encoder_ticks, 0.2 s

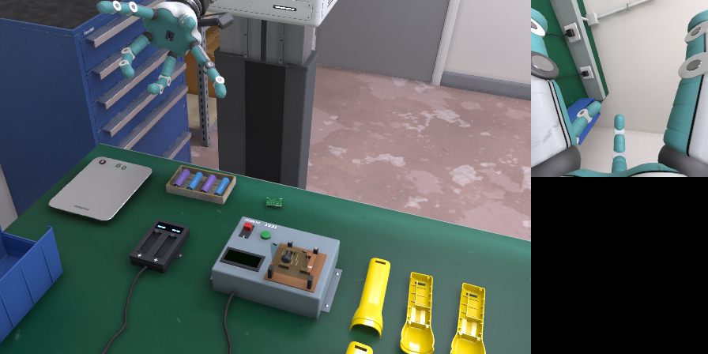R joints -5 18 139 0 -52 67, 640 50 447, 96 8 -27, 19 -91 38, 158, tips 0 -119 127, 112 -36 130, 69 95 130, -23 32 147, -37 -12 147. Torso joints 833. Camera 1350 486 840, -76 -25 -60, -33 94 2
1994,2253,3632,2044,1461,2809,158,0,-119,127,112,-36,130,69,95,130,-23,32,147,-37,-12,147,833

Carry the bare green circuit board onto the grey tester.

1969,2240,3666,2044,1510,2783,158,0,-119,127,112,-36,130,69,95,130,-23,32,147,-37,-12,146,833
